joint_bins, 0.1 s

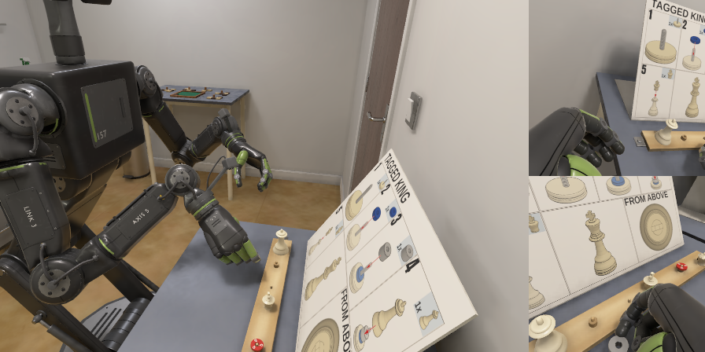R joints 19 16 -30 119 -12 -94 93, 507 -151 32, 45 32 -84, 58 -81 0, 7, tips 18 30 107, 18 62 108, 7 44 67, -10 42 59, -22 40 54. L joints 13 25 -18 127 40 -67 61, 447 59 97, 7 -78 -62, -100 -9 0, 42, tips 15 -19 124, 21 -75 125, 4 -75 125, -12 -76 122, -28 -78 109. Torso joints 412. Base. Camera 627 -681 481, -17 89 -43, 98 20 2

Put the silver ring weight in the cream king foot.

125 125 123 134 122 123 129 0 128 128 128 128 128 128 128 128 128 128 128 128 128 128 128 128 128 128 128 128 128 128 111 128 128 128 128 128 128 128 128 128 128 128 128 128 128 128 128 128 128 128
